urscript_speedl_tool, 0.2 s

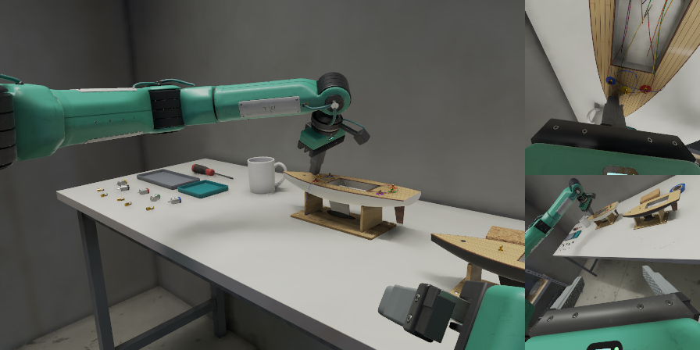R 133 178 233, -1 43 90, 89 42 -19, 110. L 118 242 990, -14 89 44, -76 19 -62, 0. Camera 1153, -1 25 97, 100 4 0

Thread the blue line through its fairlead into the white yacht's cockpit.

speedl(in_tool([0.000, 0.000, 0.000, 0.00, 0.00, 0.00]), a=5) # right
rq_move(0) # right
speedl(in_tool([-0.002, 0.001, 0.001, -0.01, -0.01, 0.02]), a=5) # left
rq_move(255) # left
